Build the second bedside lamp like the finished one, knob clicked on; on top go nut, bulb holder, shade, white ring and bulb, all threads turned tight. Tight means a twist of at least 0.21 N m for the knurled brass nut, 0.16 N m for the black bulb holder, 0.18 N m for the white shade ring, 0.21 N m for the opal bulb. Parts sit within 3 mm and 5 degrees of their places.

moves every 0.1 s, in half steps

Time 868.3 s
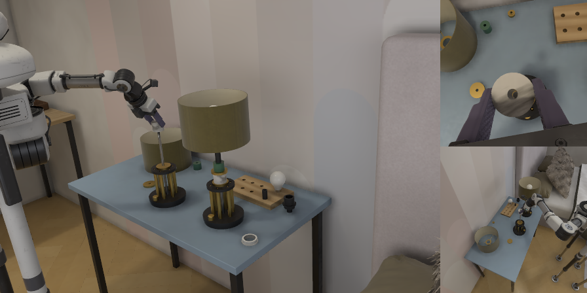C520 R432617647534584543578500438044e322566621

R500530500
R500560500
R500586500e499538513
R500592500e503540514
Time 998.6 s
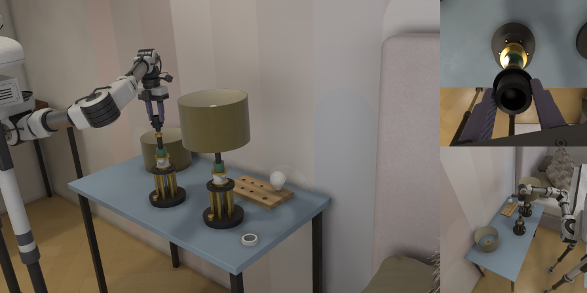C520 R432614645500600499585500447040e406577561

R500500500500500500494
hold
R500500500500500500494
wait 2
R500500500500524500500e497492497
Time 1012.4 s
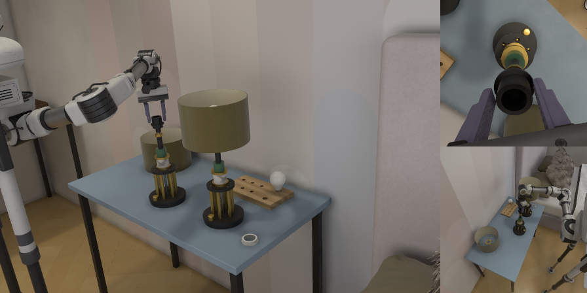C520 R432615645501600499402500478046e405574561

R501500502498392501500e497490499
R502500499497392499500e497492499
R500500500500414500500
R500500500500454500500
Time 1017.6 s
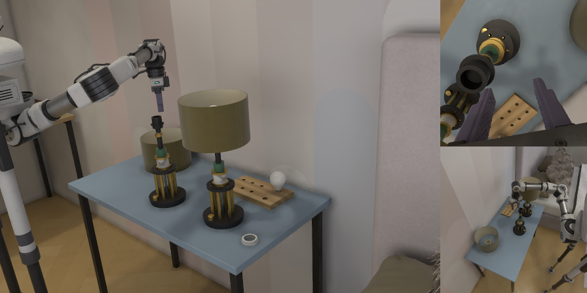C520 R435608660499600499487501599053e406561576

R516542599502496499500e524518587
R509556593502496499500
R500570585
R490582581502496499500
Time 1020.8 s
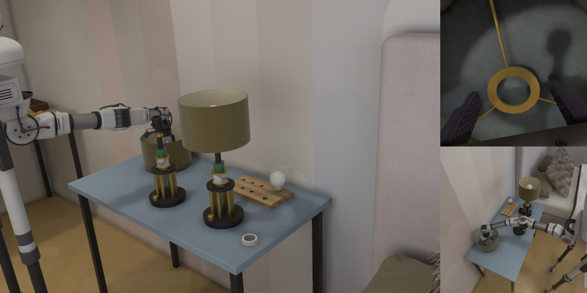C520 R422694736500600499473501596080e393611655

hold
R500500500
R500500500500500500460
R498502501500500500460
R498500501500500500460
hold
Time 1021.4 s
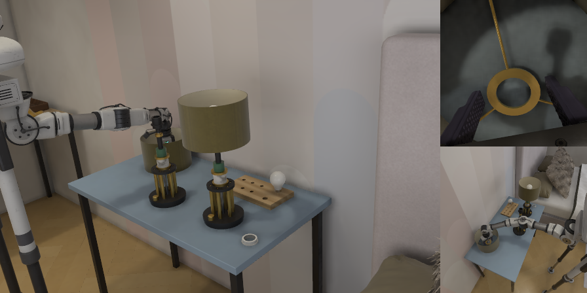C520 R422694736500600499473501596066e393611655

R500500500500500500460
R500500500500500500490
R500500500500500500490
R500500500500500500490
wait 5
R497476503
R490448508500498500500e511464494
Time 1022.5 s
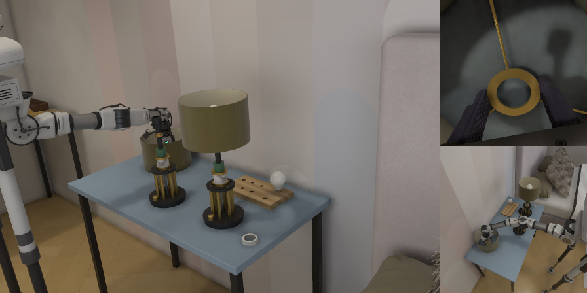C520 R422693737500600499473501596057e393611655

R479416519502498499500e512448498
R469400525502496499500e507442502
R464392529e500442506
R462392529501496502500e493444511
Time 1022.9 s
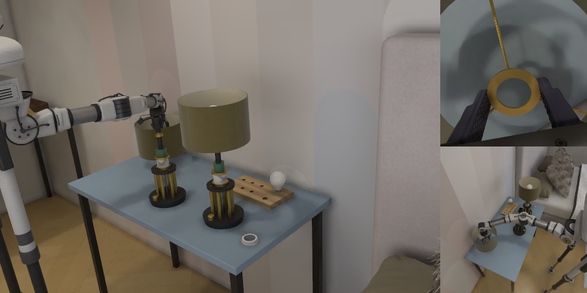C520 R417675741500600500471500596057e395600655

R462392529501496502500e489450515
R462392529503496501500e487446516
R463394527502496499500
R465392526502496499500
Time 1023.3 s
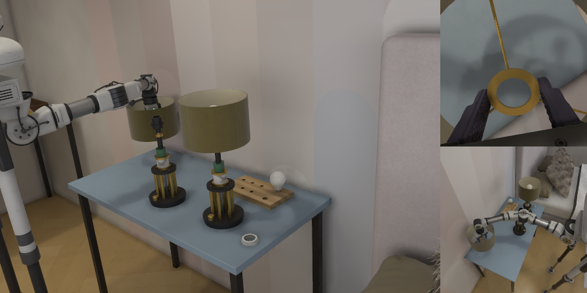C520 R409653747500600501468499595057e392589658

R464392529500496500500
R464392529501496502500
R464394529e456450530
R467398525502496499500
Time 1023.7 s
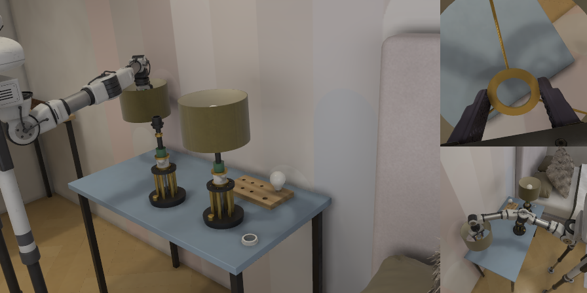C520 R402631753499600502466498594057e385580663

R472416521
R478440517
R488470509
R497488503
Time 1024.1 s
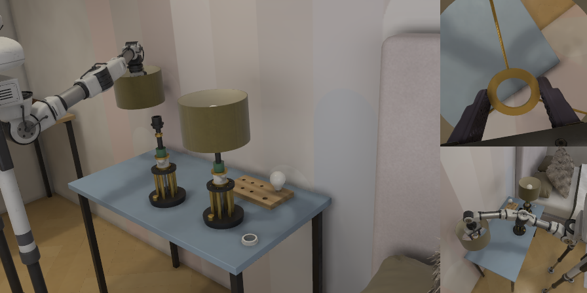C520 R397618756500600502465498594057e378574668

hold
hold
hold
B500498496
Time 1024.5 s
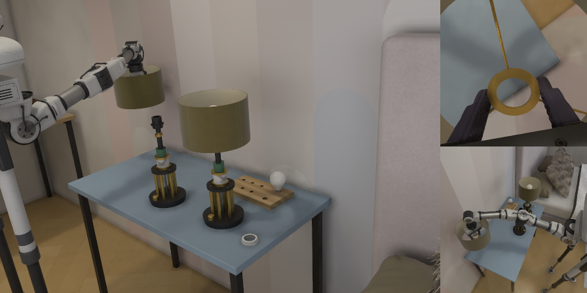C520 R397618756500600502465498594057e378574668

B501493484
B502485467
B503478450
B504472438
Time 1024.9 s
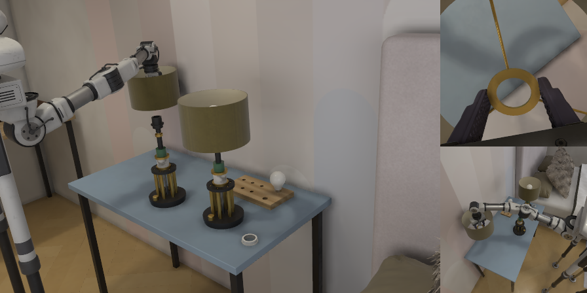C520 R423618740500600502474498597057e390574657

B504469432
B504469431
B503472436
B502476445
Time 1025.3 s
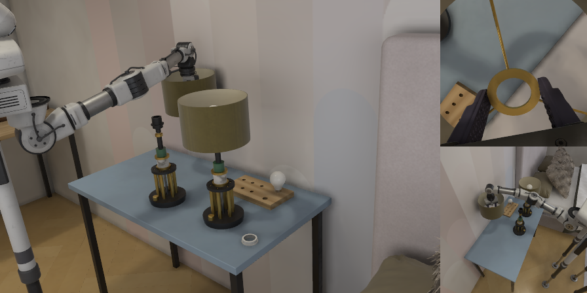C520 R464618702500600503493497600057e418574627

B502482460
B501490477
hold
R495500504500498500490
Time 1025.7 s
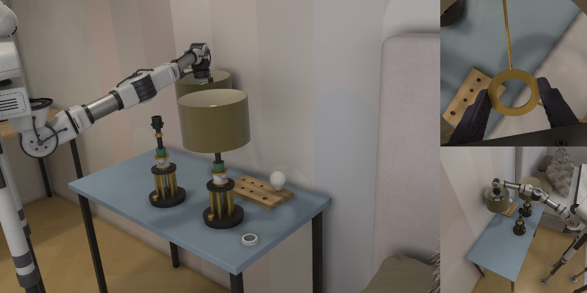C520 R475618689500600503499497600055e427574613

R497498503
R501498497500500500500
hold
hold
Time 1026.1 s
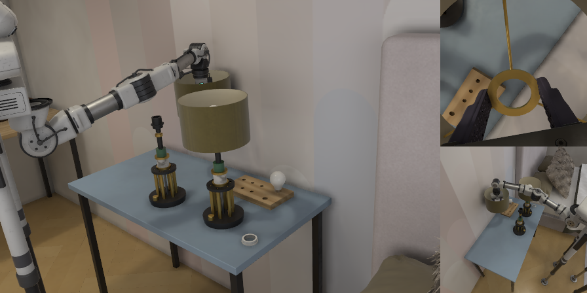C520 R475618690500600503498497600055e427574613

hold
hold
hold
R495474498504498505500
R490448495509496512500
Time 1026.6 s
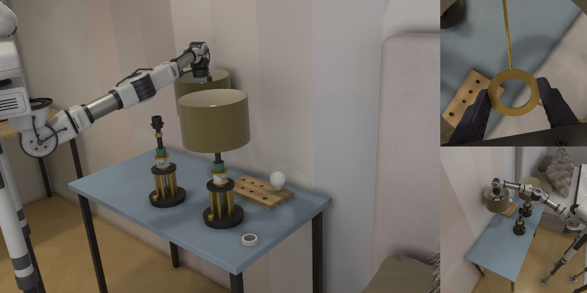C520 R474615690498600504497496600055e427574613

R482430486509494514500
R471434475506494511500
R461442465503492507500
R451450456501492508500e525470431
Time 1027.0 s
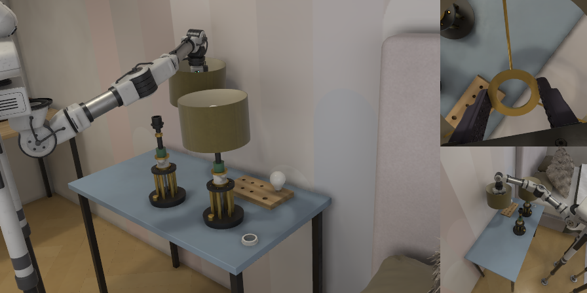C520 R468603684491599508493491599055e429568606

R438460444499490509500e528472415
R427468431497490510500e529476406
R419476422497490510500e528484398
R417484416497490510500e522490400
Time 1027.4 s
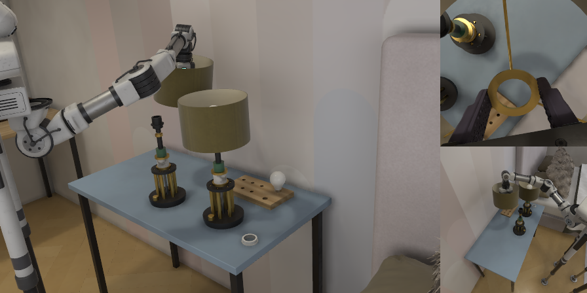C520 R454597671485599506487492599055e435564587

R422492418497488510500e516496406
R429500420497488510500e511500417
R432508421495490508500e508506418
R434516420495490508500e505508423
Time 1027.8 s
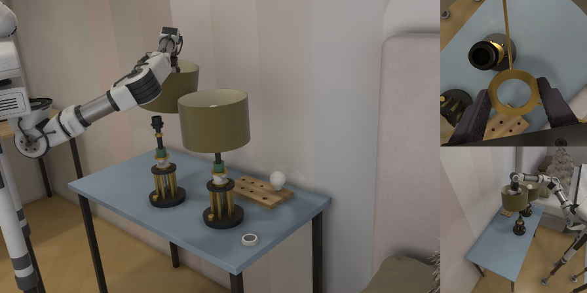C520 R439597655480598503480493598055e437563569

R442526432493492505500
R457536448490492502500
R473544469489494498500
R487544483490496497500
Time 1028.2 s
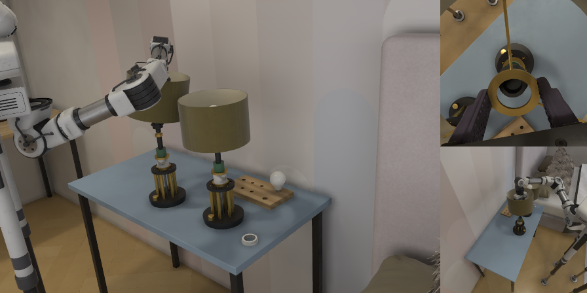C520 R432605645479598496475499597055e438565559

R497530493
hold
hold
R498498501
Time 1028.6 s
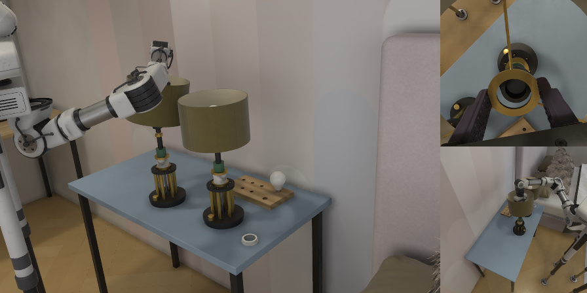C520 R432608645480598495475500597055e439567559

hold
R500504500
R503516503501500497500
R501522504
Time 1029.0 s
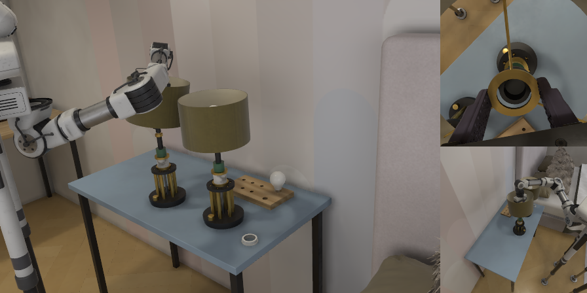C520 R432610645481598495475500597055e439567559

R498514501
R495502498e497494499
R493498498
R494500500502500493500
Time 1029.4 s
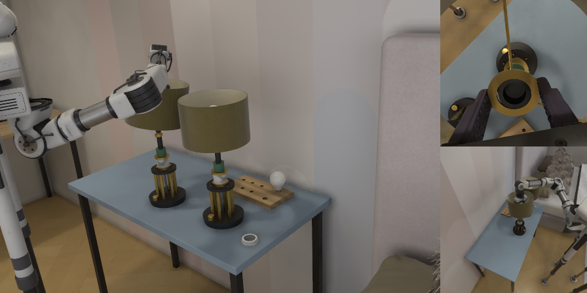C520 R431611645481598496475500597055e439567559

R496502500504500483500
R497504499506498476500
R497504499506498472500
R498504501505500479500
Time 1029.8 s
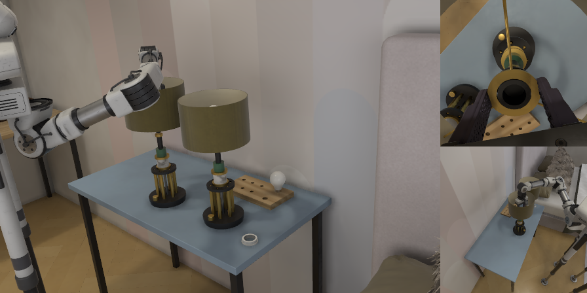C520 R431612645499600500474500597055e437564556

R500506500502500489500
R500506500501500497500
hold
hold
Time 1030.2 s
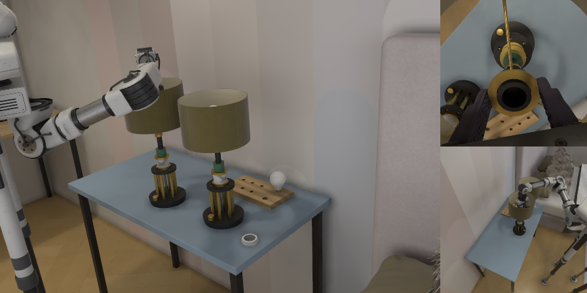C520 R431613645501600500474500597055e437564555

hold
hold
hold
R499498503
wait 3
R500510500
R498520501e502504499
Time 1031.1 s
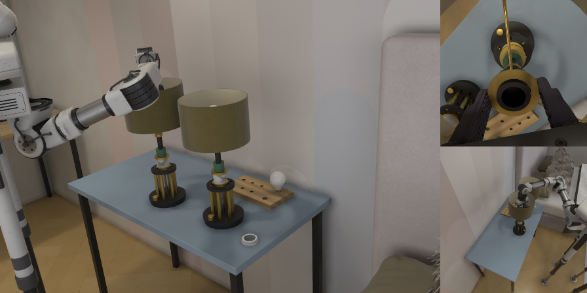C520 R431613645501600500475500597055e437564555

R498526501e502506499
R498522501e502506499
R498514501
hold
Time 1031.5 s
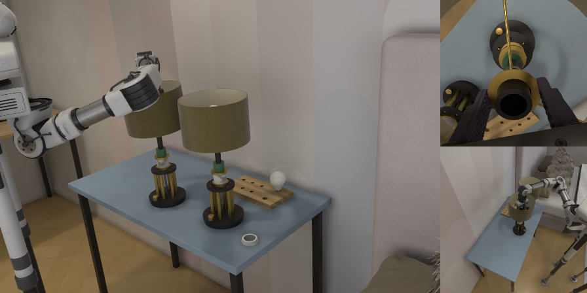C520 R431617645503600500475500597055e437565555

hold
hold
hold
R498506501500500500519
hold
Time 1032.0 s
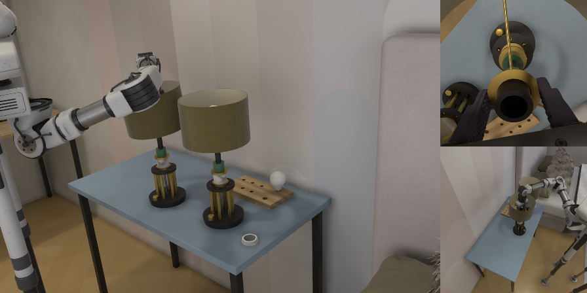C520 R431617645501600500475500597055e438565555

hold
hold
hold
hold
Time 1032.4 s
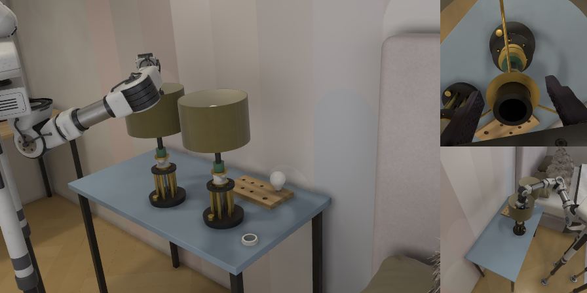C520 R431618645501600500474500597074e438565555

R501484502504500500500
R501458502511498500500
R499430503521494499496
R498414501532490499500e490494450
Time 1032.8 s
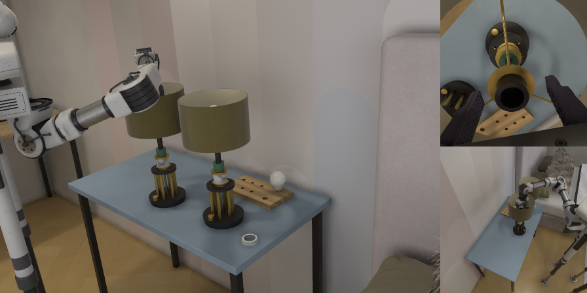C520 R431611646502600508473493596074e437565552

R499412498535488497500e489502442
R502414495537486497500e490512440
R502418489533486496500e490516446
R505420479526486495500e489508453
